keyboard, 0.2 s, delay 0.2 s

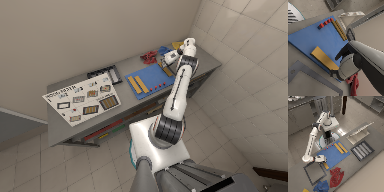R 230 737 780, -18 94 29, -88 -2 -48, 30, tips 21 31 177, 21 102 178, 9 62 105, -14 57 94, -31 56 84. Base. Camera 1640, 0 87 50, 100 0 0

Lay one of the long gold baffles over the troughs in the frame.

> a1 f6
